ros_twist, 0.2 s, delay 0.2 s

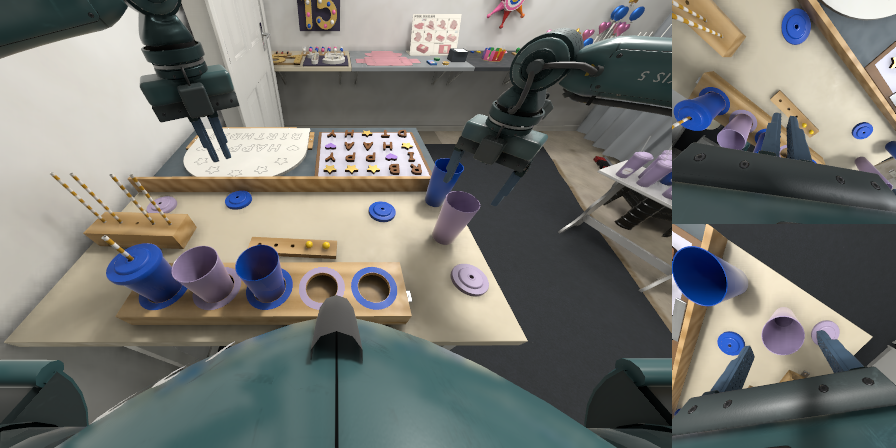R 463 -272 1012, 1 0 -100, -72 -70 0, 88. L 470 209 1084, 0 -2 -100, 51 -86 1, 10. Base. Head 0 48. Camera 108 0 1296, 67 0 -74, 0 -100 0

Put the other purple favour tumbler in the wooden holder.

right_twist: {linear: {x: 0.000, y: 0.000, z: 0.000}, angular: {x: 0.00, y: 0.00, z: 0.00}}
right_gripper: {position: 0.088}
left_twist: {linear: {x: 0.000, y: 0.000, z: 0.000}, angular: {x: 0.00, y: 0.00, z: 0.00}}
left_gripper: {position: 0.010}
cmd_vel: {linear: {x: 0.000, y: 0.000}, angular: {z: 0.00}}
head: {pan: 0.00, tilt: 0.00}
